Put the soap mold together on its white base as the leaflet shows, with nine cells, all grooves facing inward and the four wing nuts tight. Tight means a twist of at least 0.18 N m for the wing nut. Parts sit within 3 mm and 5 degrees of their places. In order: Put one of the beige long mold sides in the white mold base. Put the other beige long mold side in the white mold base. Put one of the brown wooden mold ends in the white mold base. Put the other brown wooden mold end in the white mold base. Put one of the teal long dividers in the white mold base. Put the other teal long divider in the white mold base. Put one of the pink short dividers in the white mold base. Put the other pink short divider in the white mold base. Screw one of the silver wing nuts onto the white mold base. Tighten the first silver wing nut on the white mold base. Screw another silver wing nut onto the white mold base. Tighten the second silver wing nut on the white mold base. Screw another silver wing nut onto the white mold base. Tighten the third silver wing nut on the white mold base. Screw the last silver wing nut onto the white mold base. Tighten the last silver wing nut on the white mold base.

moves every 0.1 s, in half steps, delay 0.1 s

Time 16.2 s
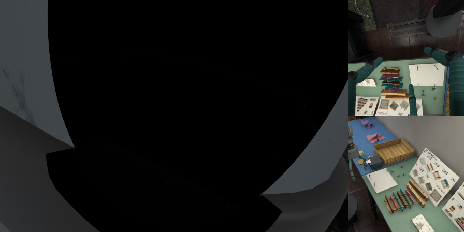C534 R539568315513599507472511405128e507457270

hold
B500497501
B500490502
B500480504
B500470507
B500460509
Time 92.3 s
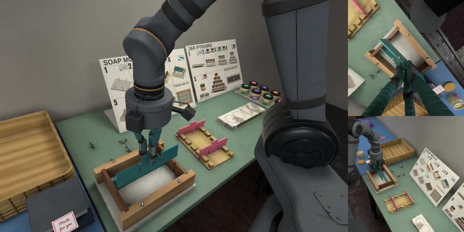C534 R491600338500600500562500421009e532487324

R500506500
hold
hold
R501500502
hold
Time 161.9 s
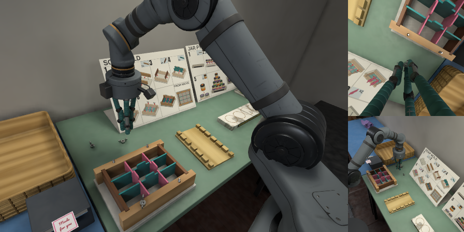C534 R468604379499600500531500405015e511506347

R576480429500432500500
R582492424497426500500e576460460
R581500422497424497500
R583502421497426497500
R583502421499426498500
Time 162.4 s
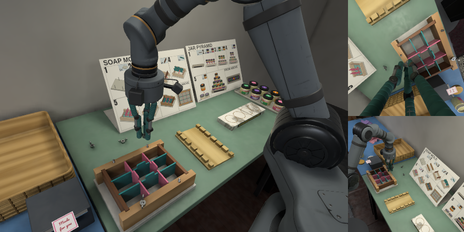C534 R486598361499600501580502440015e530493335

R581500422499426498500
R581500422497426497500
R579502426497428497500
R563508442497444497500
R542516459497462497500
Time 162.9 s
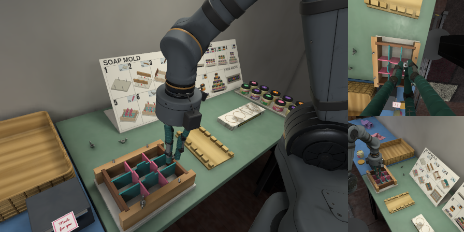C534 R508598340499600501600501504015e548485323

R519520479499482498500
R505520493497494500500
R502516499
R500510503
R500506500
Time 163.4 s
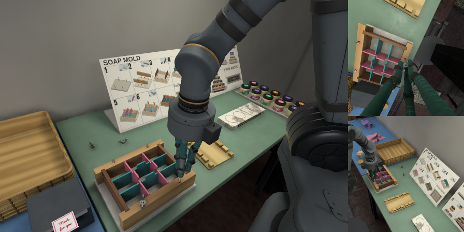C534 R513603335500600500598500521015e550484322

R500504500
R500504500
hold
hold
hold
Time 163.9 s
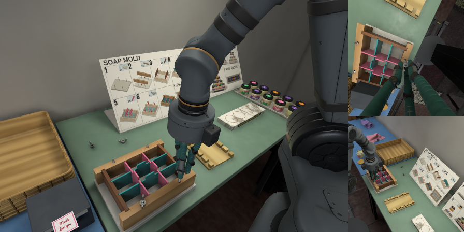C534 R513604335499600500598501521015e549485322

hold
R497510500
R497520500
R496526501
R497524500
R497518500
